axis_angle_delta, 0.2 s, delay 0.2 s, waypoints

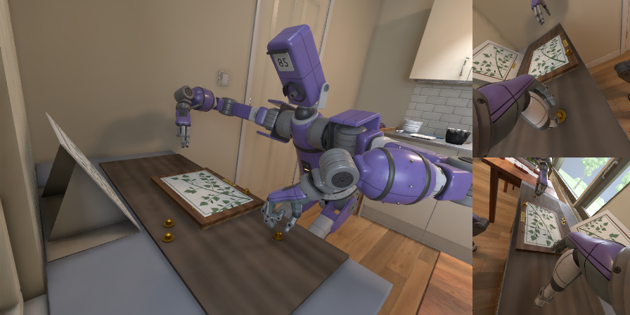R 481 -333 130, 0 0 -100, 36 93 0, 96, tips 15 -11 123, 24 105 124, 6 105 125, -10 40 66. L 429 246 49, 0 0 -100, -41 91 0, 23, tips 15 -28 124, 24 -66 125, 6 -66 125, -10 -40 66. Base. Camera 838 597 383, -54 -79 -30, -84 54 11

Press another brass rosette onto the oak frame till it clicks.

right position: 0.0 0.0 0.0; rotation: 0.14 -0.57 0.81 0.8; thumb: 0.0 0.0 0.0; index: 0.0 0.1 -0.1; middle: 0.0 0.0 0.0; ring: 0.0 0.0 -0.1
left position: 0.0 0.1 -0.2; rotation: 0.78 -0.57 -0.28 0.2; thumb: 0.0 0.0 0.0; index: 0.0 0.0 0.0; middle: 0.0 0.0 0.0; ring: 0.0 0.0 0.0
base: 0.0 0.0 0.0
